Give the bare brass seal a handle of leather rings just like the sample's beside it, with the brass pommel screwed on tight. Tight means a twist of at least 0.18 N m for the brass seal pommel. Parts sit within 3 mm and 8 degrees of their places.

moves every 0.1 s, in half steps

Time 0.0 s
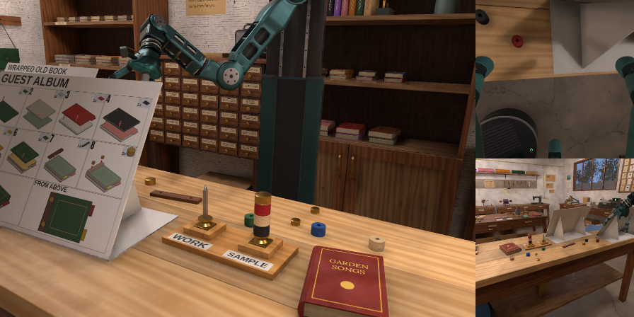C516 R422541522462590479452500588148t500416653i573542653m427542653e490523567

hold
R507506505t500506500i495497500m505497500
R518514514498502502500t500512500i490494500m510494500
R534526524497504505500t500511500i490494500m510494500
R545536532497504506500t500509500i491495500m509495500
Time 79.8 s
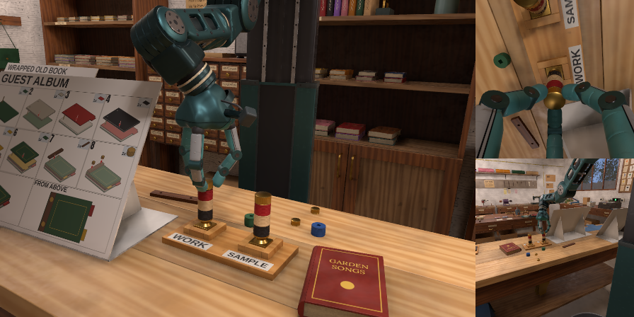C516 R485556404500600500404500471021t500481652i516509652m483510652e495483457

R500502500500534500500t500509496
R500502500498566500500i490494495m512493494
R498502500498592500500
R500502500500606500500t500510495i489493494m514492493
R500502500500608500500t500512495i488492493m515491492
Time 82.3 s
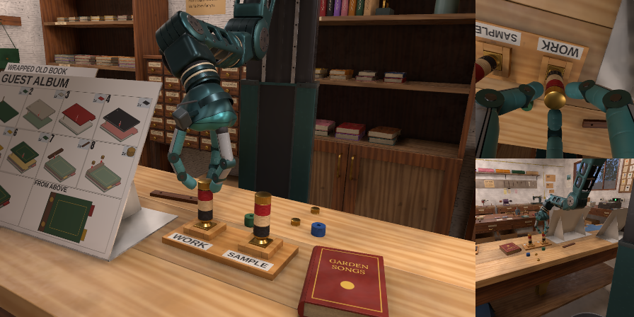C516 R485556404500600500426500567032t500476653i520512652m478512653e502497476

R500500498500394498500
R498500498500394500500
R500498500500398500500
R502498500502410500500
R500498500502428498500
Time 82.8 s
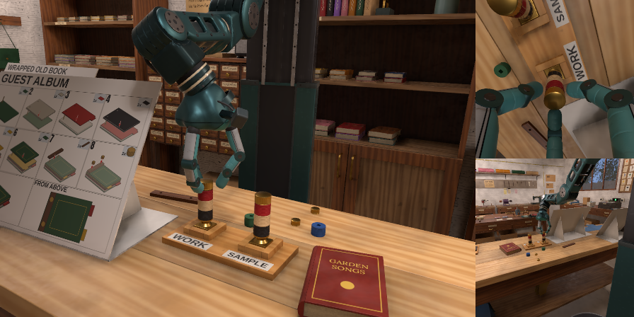C516 R485556403500600500402500482033t500475653i521512652m478513653e495486461

R500498500500458498500
R500500500500486500500
R500500500
hold
Rt500503500i498499501m503498500
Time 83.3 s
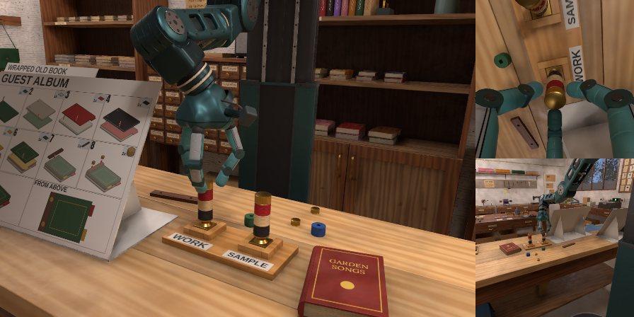C516 R485556404500600500404500470033t500475653i521512652m478513653e494483457

Rt500505500i497498501m505497500
Rt500505500i496498500
Rt500505500i495497500m505497500
Rt500505500i495497500m501499500
Rt500501500i495497500
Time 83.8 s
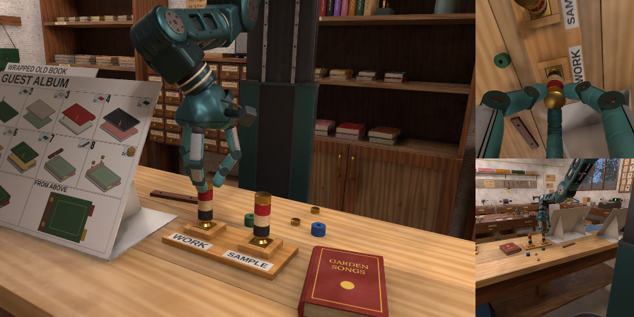C516 R485556404500600500404500471023t500481653i517510653m482510654e494483457

Rt500503498i496498498m506497497
Rt500508496i491495494m512493494
R500502500500502500500t500510495i489494493m514492493
R500500500500516500500t500509496m512493494
R500500500500534500500i490494495
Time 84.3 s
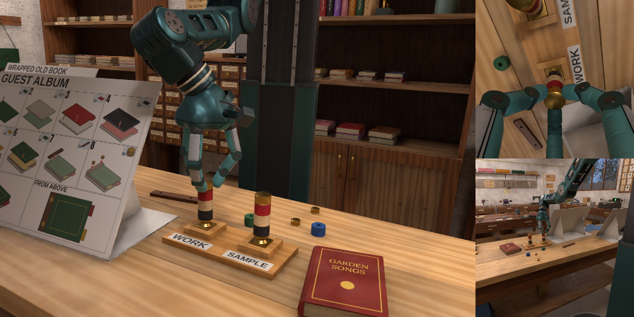C516 R485556403500600500402500479020t500482652i516509652m483510653e495484458

R500502500500566500500
R500502500500592502500
R500502502500604500500t500509496i489494495m513492494
R500502502498608500500t500510496i488493494m514492493
R500502500498608500500t500511495i486492493m515491492
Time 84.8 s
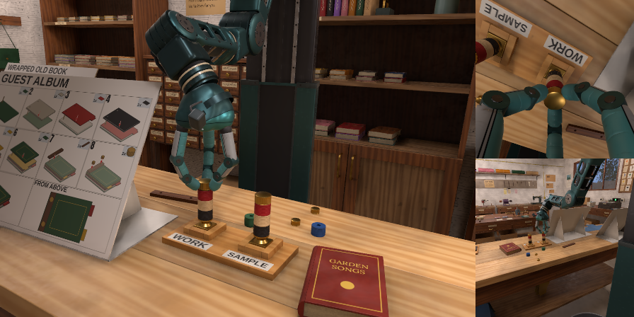C516 R485556403500600500422500562020t500482652i516509652m484509652e499495472

R500502500500608500500t500512494i486492492m516490491
R500502502500608502500
R502502502500604502500t500512495
R502500500498590500500
R502500500498572500500
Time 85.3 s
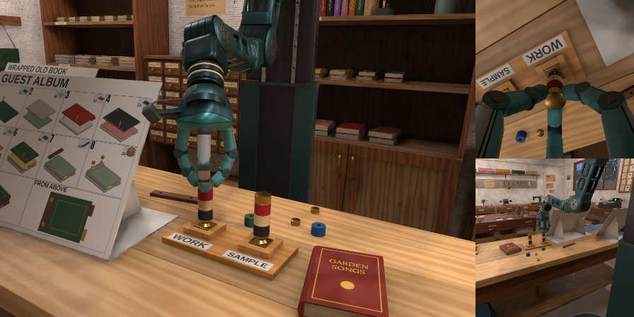C516 R485556403501600500503500600020t500482652i516509652m484509652e508501483

R502500500498542502500
hold
R500500498t500508496i490494495m511493494
hold
Rt500506497i492496496m509495496
R500502500502498500500t500502499i497498499m503498499
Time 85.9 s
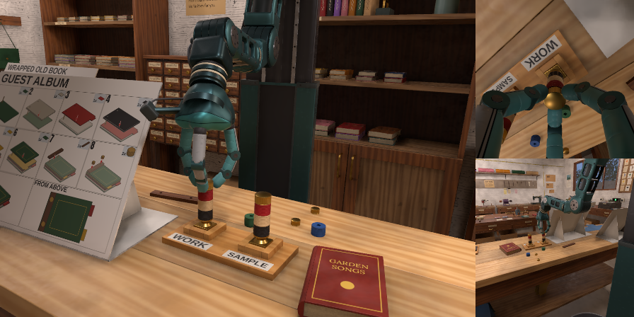C516 R485556403500600499515501599020t500482652i516509652m484509652e509501484

R500500500502494500500t500499500i501500500m499500500
R500500500502482498500
R500500500502464498500t500498500i501501500m499501500
R500500500502434500500t500498500i502501500m498501500
R500500500500410500500t500495500i504502500m496502500
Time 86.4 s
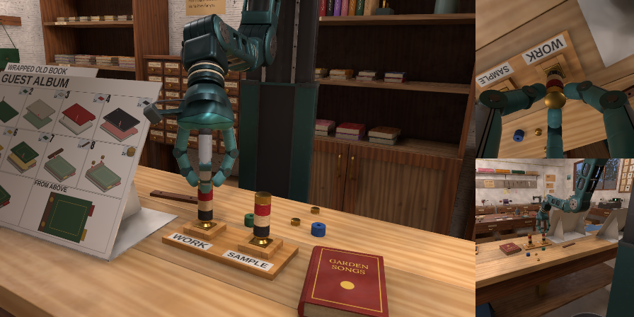C516 R485556404500600501485499599026t500479652i518511653m482511653e507500482

R500500500500398498500t500495500i504502500
R498500500500394498500t500497500
R498500498500394500500
R500500498500394500500
R500498498500394498500
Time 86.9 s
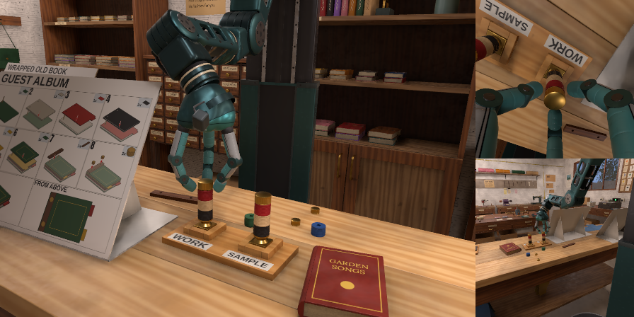C516 R485557404499600500410499543034t500475652i522513653m478513653e499493470

R500498500500396498500
R500498500502408500500
R500498500502428500500
R500498500502460500500
R500500500500486500500
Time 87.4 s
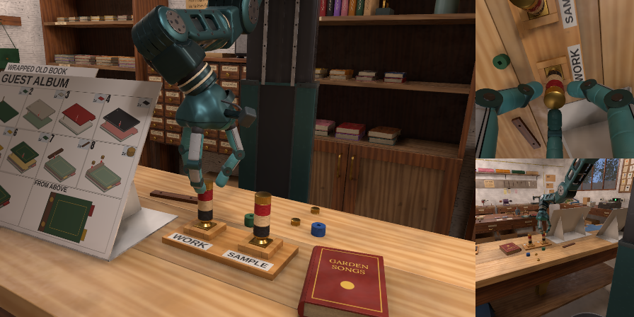C516 R485556404499600500404499472034t500475652i522513653m478513653e495484457

hold
hold
Rt500503500i497498500m503498500
Rt500505500i495497500m505497500
Rt500505500
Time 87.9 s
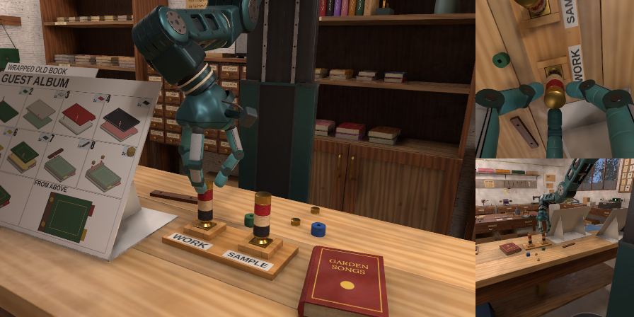C516 R485556404499600500404499471031t500476652i521512653m479512653e495483457

Rt500505500i495497500m505497500
Rt500505500i495497500m505497500
Rt500500499i495497500m501499499
Rt500504498i494497497m507496496
Rt500509496i489494493m512493493
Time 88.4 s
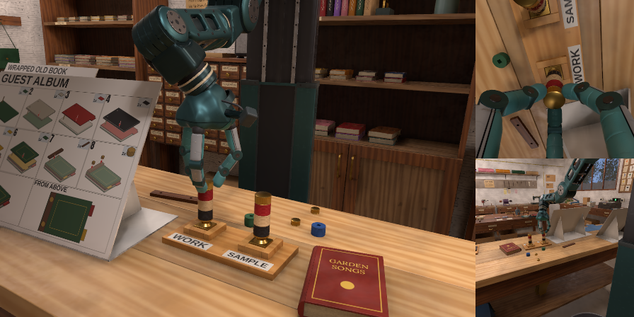C516 R485556404499600500404499471022t500480652i516509654m483510653e495483457

R500500500500504500500
R500500500500516500500
R500500500500534500500
R500502500500564500500
R500502500500592500500
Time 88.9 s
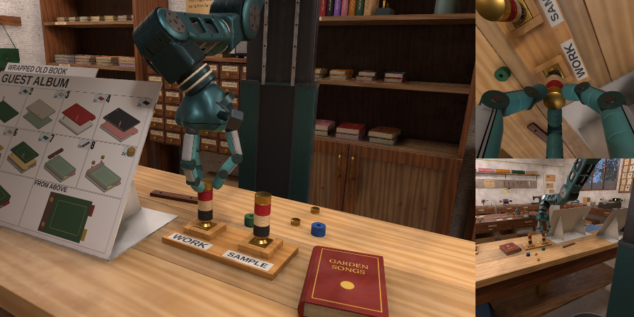C516 R485557403499600501400499507020t500481652i516509652m484509652e496487462

R500500500500606500500t500509496i489494495m512493494
R500500500498608500500t500510496i488493494m514492493
R500502500498608502500t500511495i486492493m515491492
R500502502500608502500t500512495i486492492m516491492
R502500502500608500500
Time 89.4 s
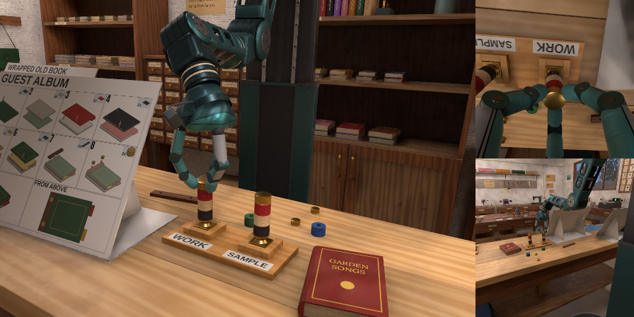C516 R485557404500600502445498583020t500482652i515509652m484509652e503498477

R502500500498604500500
R500500500498590500500
R500500498498572500500
R502500498500542502500
R502500500500514502500t500510496i488493494m513492493
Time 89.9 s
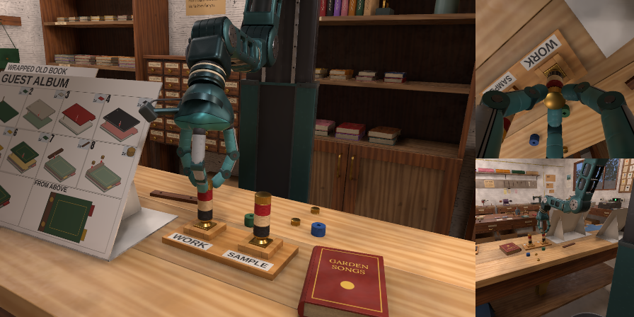C516 R485556403500600500515500599020t500482652i516509652m484509653e509501483

Rt500508496i490494495m511493494
R500500500500500500500
Rt500506497i492495496m508495496
R500502500500498500500t500502499i497498499m503498499
R500500500500494500500t500499500i501500500m499500500
R500500500500482500500t500499500
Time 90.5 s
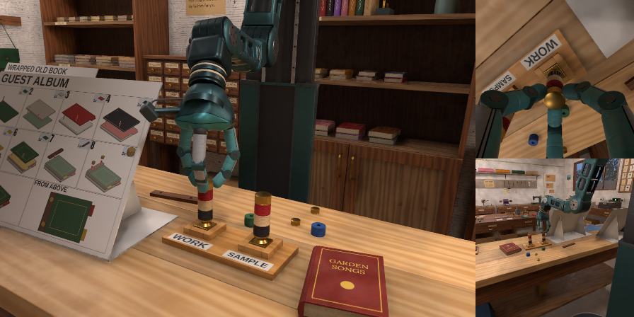C516 R485556404500600500511500599023t500480652i517510653m483510653e509501483

R500500500502464500500t500498500i501501500m499501500
R500500500502434500500t500498500i502501500m498501500
R500500500500410500500t500495500i504502499m495503499
R500500498500398498500i505503499
R498500498500394498500i503502500m497502500
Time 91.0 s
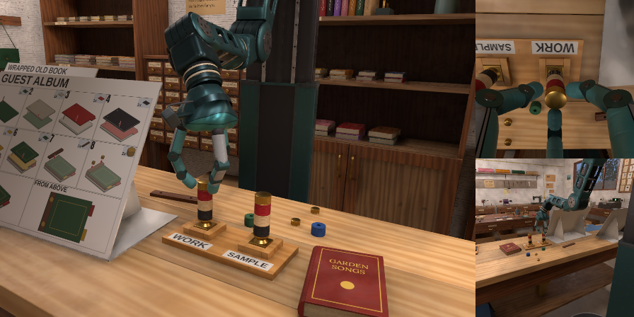C516 R485557404499600501442499581033t500475652i521512652m479512652e504499478

R498498498500392498500
R500500498500394500500
R500500498500396500500
R500498500502398498500
R500498500502410498500
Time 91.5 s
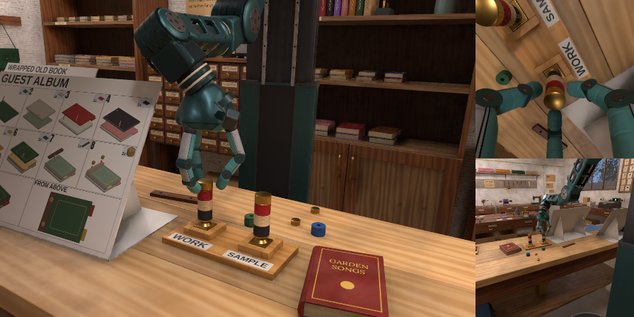C516 R485556403499600500400499497035t500475652i522513653m478513653e496489463

R500498500500428500500
R500498500500458500500
hold
R500500500
hold
R500500500t500503500i497499500m503498500
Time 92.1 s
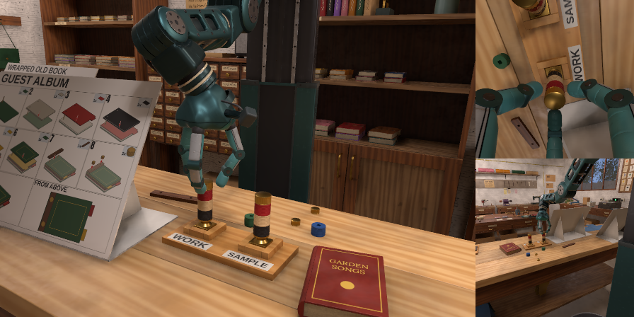C516 R485556403500600500404500472035t500475652i522513653m478513653e495483457

Rt500505500i496497500m505497500
Rt500505500i495497500
Rt500505500i495497500m505497500
Rt500505500i495497500m502499500
Rt500501500i495497500m500500499
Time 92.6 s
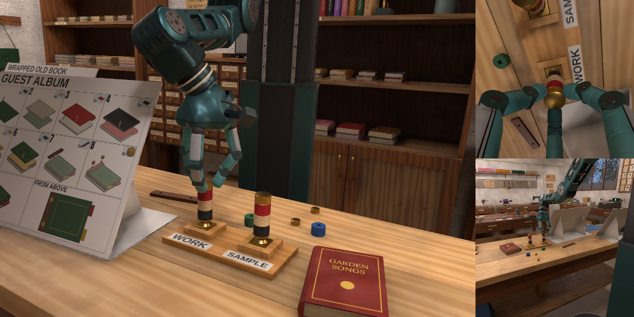C516 R485556403499600500404499472024t500480653i517510653m482510653e495483457

Rt500503499i496498498m505497498
Rt500507497i491495495m511493495
R500502500500502500500t500509496i490494494m513492494
R500502500500514500500
R500502500500534500500
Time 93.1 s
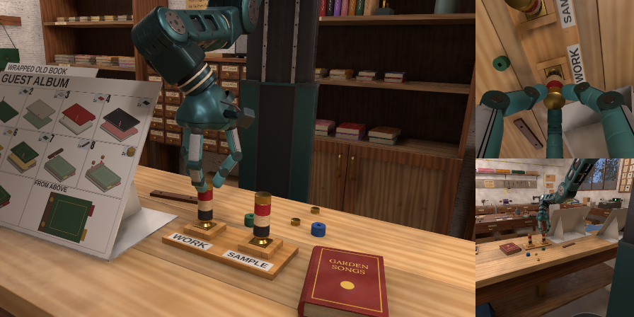C516 R485557403499600500403499476021t500482652i515509652m483510653e495484458

R500502500500566500500
R498502500500592502500i489494494
R500502500500604500500t500510495i488493493m514492493
R500502500498608500500t500511494i487493492m515491492
R500502500498608500500t500511494i486492492
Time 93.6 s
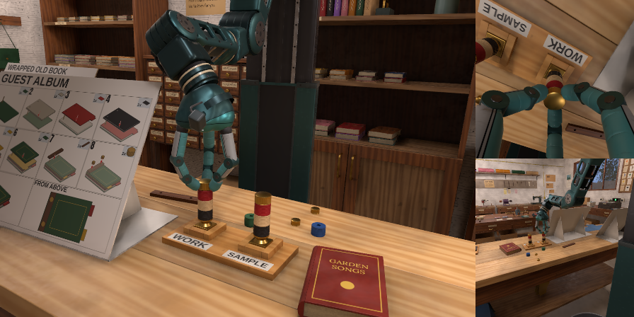C516 R485557403500600501422499562020t500482652i515509652m483510652e499494472

R500502500500608500500t500511495m516491492
R500500500500606502500
R502500500498604502500
R502500500498592502500
R502500500498572500500
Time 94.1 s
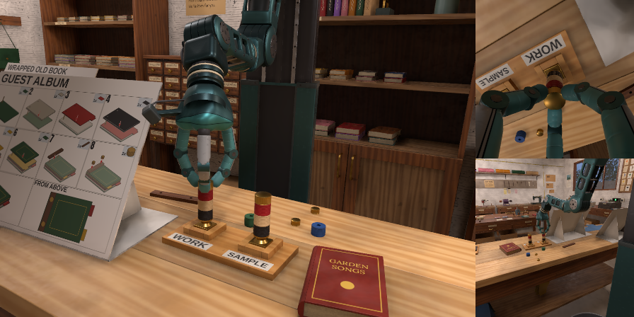C516 R485557404500600501503499600020t500482652i515509652m484509652e508501482

R502500498498540500500
Rt500510496i488493494m513492493
R500500500500502500500t500508497i491495496m510493495
Rm510493495
Rt500506497i493496496m508495496
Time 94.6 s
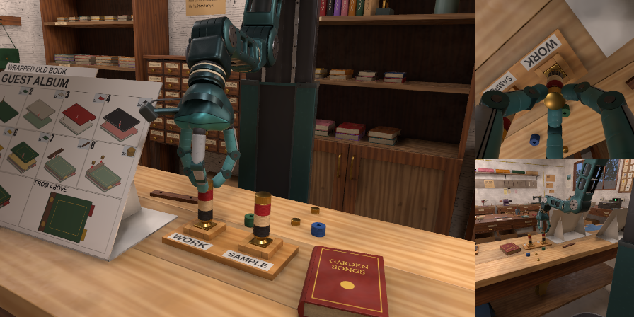C516 R485557403501600500514500599021t500482652i516509652m483510652e509501483

R500502500500498500500t500502499i497498499m503498499
R500502500500494500500t500499500i500500499m499500500
R500500500500482500500t500499500i501500500
R500500500500464500500t500498500i501501500m499501500
R500500500502436500500t500498500i502501500m498501500
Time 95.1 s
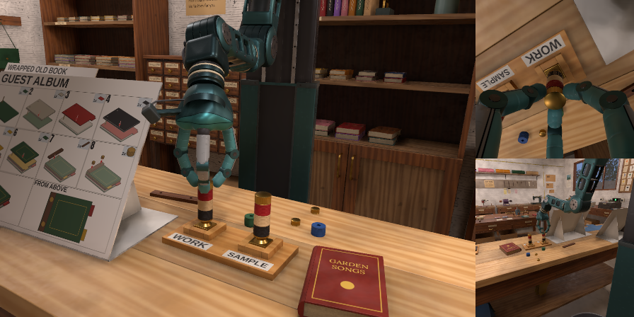C516 R485557404500600500500500600024t500480652i517510652m482510653e508501483

R500500500502410500500t500496500i504502500m496502500
R500500498500396500500t500496500i504502500
R500500498498394498500
R500498498500394498500
R498498498500394500500
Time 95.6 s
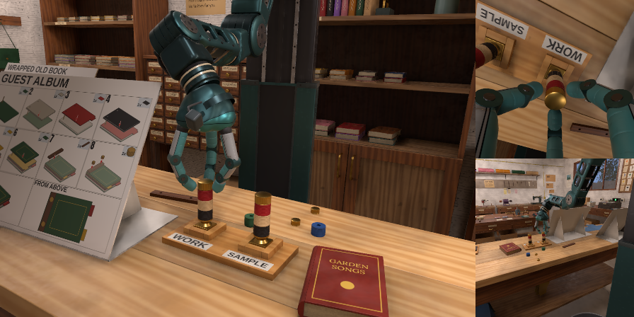C516 R485557403499600500414499552033t500475652i522512652m478513653e500495473

R498498500500394500500
R500500500502398498500
R500500500502410498500
R502498500502428500500
R502498500500458500500
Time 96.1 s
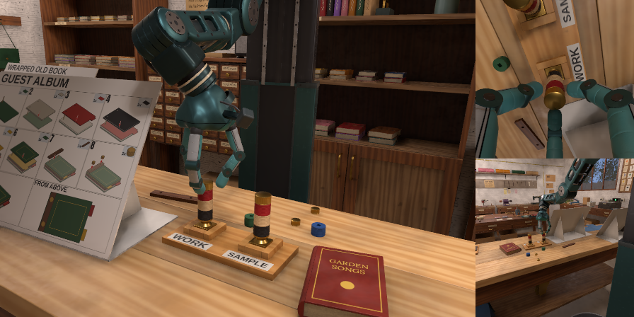C516 R486557403499600500403499474034t500475652i522513652m478513653e495485458

R500498498500486500500
hold
hold
R500500500t500502500i498499500m503498500
Rt500505500i496498500m505497500
hold
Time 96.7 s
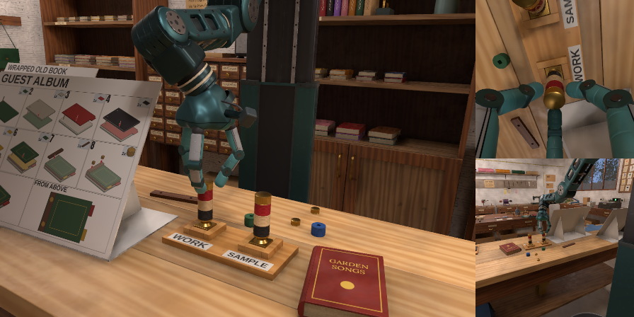C516 R485556403499600500404500472029t500477652i520512652m480511653e495483457

Rt500505500i496498500m505497500
Rt500505500i496498500m501500499
Rt500499500i496498500m500500499
Rt500501500i499499500m503498499
Rt500506497i494497496m510494496
Rt500510496i490494494m514492494
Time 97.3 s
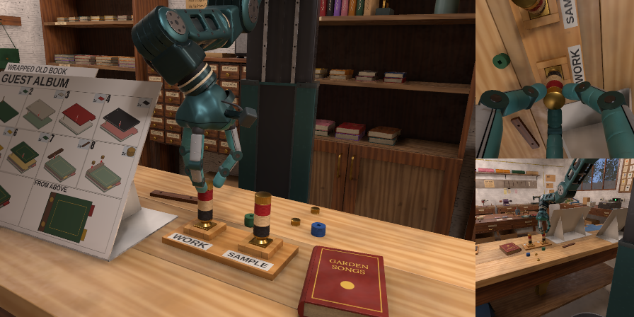C516 R485556403499600500404499472024t500480653i517510653m482510653e495483457

hold
R500500500500502500500
R500500500500516500500
R500502500500534500500
R500502500500564500500
